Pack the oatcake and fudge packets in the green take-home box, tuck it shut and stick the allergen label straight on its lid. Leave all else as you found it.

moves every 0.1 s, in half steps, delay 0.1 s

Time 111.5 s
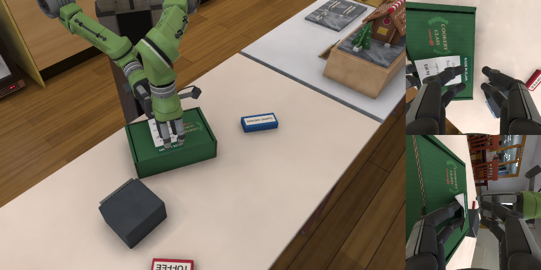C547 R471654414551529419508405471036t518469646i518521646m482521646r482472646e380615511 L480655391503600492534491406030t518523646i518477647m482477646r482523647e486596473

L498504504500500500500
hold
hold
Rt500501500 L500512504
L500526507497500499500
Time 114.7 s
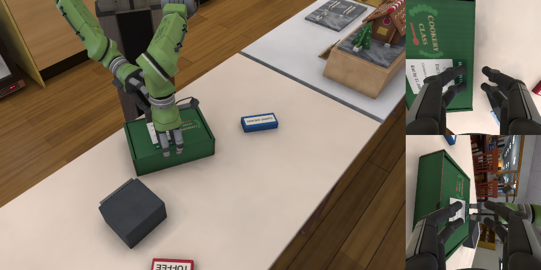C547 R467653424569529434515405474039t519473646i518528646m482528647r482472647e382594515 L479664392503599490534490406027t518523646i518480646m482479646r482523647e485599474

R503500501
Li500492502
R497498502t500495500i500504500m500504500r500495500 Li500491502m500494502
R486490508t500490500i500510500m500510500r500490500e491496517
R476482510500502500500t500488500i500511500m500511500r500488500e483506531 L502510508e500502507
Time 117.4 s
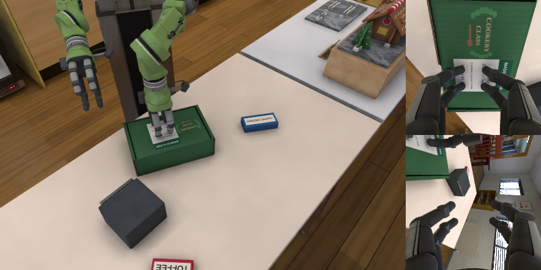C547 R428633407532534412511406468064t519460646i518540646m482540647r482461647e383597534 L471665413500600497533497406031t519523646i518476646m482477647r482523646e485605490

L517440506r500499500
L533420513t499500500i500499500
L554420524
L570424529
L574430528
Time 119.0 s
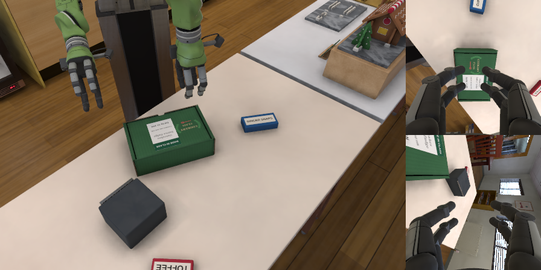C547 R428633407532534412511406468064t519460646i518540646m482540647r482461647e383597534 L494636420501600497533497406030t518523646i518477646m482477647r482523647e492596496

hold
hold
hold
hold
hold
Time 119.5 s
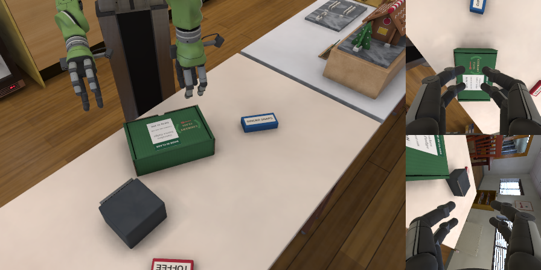C547 R428633407532534412511406468064t519460646i518540646m482540647r482461647e383597534 L494636420501600497533497406030t518523646i518477646m482477647r482523647e492596496

hold
hold
hold
hold
hold
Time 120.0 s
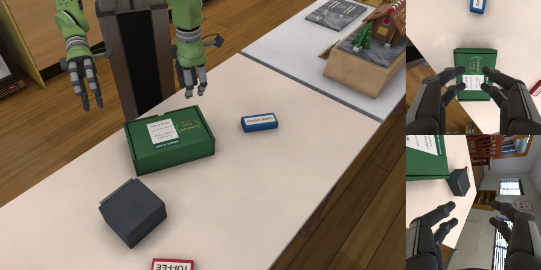C547 R428633407532534412511406468064t519460646i518540646m482540647r482461647e383597534 L494636420501600497533497406030t518523646i518477646m482477647r482523647e492596496

done
